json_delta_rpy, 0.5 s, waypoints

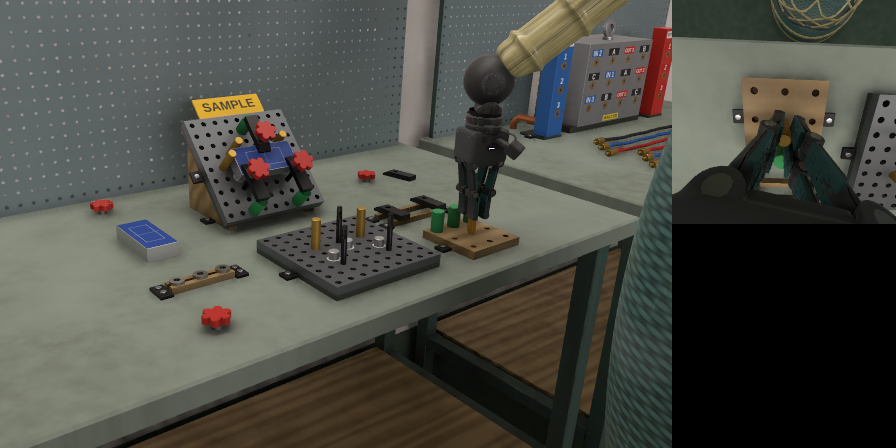R 624 -61 69, 2 0 -100, 9 100 0, 11. Base. Camera -300 753 489, 81 -46 -36, -48 -88 3

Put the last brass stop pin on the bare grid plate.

{"arm": {"position": {"x": 2.0, "y": 63.5, "z": 56.0}, "rotation": {"roll": 0.1, "pitch": -0.1, "yaw": -6.6}, "grip": 0.00}}
